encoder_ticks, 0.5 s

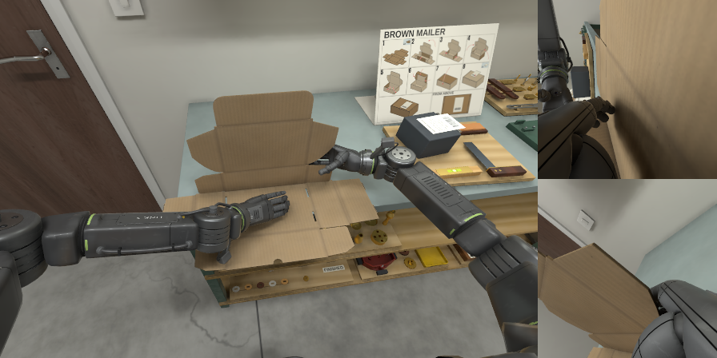R joints 33 45 -37 74 140 -58 4, 543 -178 113, -31 95 -1, 94 30 -13, 68, tips 12 -1 105, 17 80 106, 4 80 105, -11 81 102, -25 82 89. L joints 68 30 -103 108 5 -39 16, 498 -35 1, 72 -1 -69, -2 100 -4, 81, tips 12 32 88, 18 -111 89, 3 -111 91, -11 -111 88, -26 -106 69. Torso joints 676. Base. Head -8 49. Camera 128 -11 543, 65 -9 -75, -13 -99 0
2427,2557,1632,2893,3639,1383,2090,68,12,-1,105,17,80,106,4,80,105,-11,81,102,-25,82,89,2816,2386,872,3281,2100,1609,2232,81,12,32,88,18,-111,89,3,-111,91,-11,-111,88,-26,-106,69,676,0,0,2048,1961,2602

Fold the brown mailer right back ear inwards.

2537,2549,1528,2777,3614,1428,2335,60,13,8,106,17,76,107,4,77,105,-11,80,102,-23,81,90,2803,2384,874,3270,2087,1607,2238,81,27,29,89,23,-102,94,3,-110,92,-11,-110,89,-26,-106,69,676,0,0,2048,1961,2602
